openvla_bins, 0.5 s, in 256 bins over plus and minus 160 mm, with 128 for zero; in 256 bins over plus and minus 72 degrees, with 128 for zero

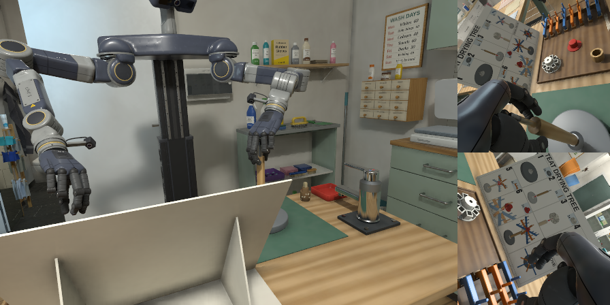R -350 124 586, 8 99 -12, 81 -14 -57, 46, tips 15 17 124, 24 77 125, 6 77 125, -10 40 66, -21 39 60. L 94 17 771, 5 97 24, 63 -21 75, 29, tips 15 -25 124, 24 -69 125, 6 -69 125, -10 -40 66, -21 -39 59. Base. Camera 402, -5 -97 -23

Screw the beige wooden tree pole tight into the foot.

128 128 128 128 128 128 122 128 128 128 128 128 128 128 128 128 128 128 128 128 128 128 128 129 128 125 63 112 77 128 128 128 128 128 128 128 128 128 128 128 128 128 128 128 128 128 128
